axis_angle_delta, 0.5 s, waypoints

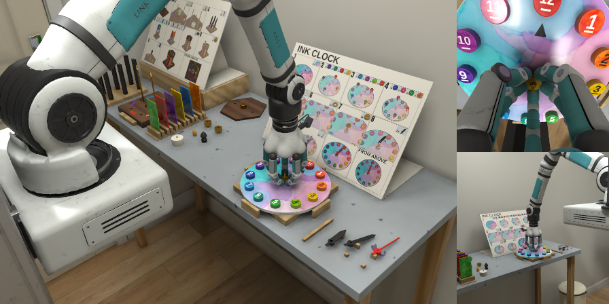R 560 61 41, -1 0 -100, -71 -71 1, 17, tips 0 -17 147, 16 -5 146, 10 14 147, -9 13 146, -15 -5 146. Base. Camera -62 -584 721, 48 68 -55, 79 -61 -7

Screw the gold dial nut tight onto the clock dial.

position: 0.0 0.0 0.0; rotation: -0.01 -0.01 -1.00 26.7; gripper: 0.2; thumb: 0.0 0.6 -0.3; index: -0.8 0.3 -0.4; middle: -0.4 -0.8 -0.4; ring: 0.4 -0.7 -0.4; little: 0.7 0.2 -0.4
base: 0.0 0.0 0.0
